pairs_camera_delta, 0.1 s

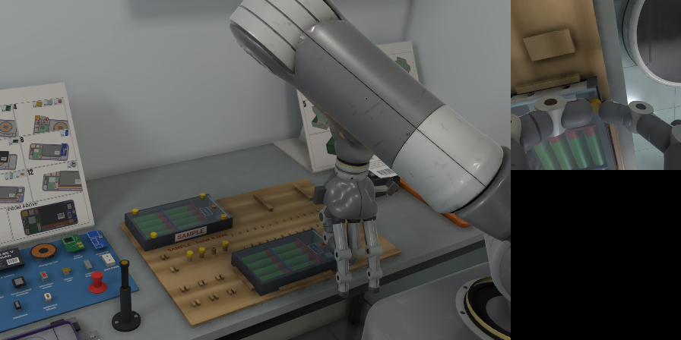R 159 163 1166, -7 89 44, 29 44 -85, 4, tips 0 -15 157, 30 96 176, 0 13 159, -30 95 176. Camera 720, 7 -88 -47

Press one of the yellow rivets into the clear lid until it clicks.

position x=+0 y=-1 z=+0 rotation rx=-0.1 ry=+0.0 rz=+0.0 grip=+3 thumb thumb_x=+0 thumb_y=-2 thumb_z=+0 index index_x=+0 index_y=+0 index_z=+0 middle middle_x=+0 middle_y=+1 middle_z=+0 ring ring_x=+0 ring_y=+1 ring_z=-1
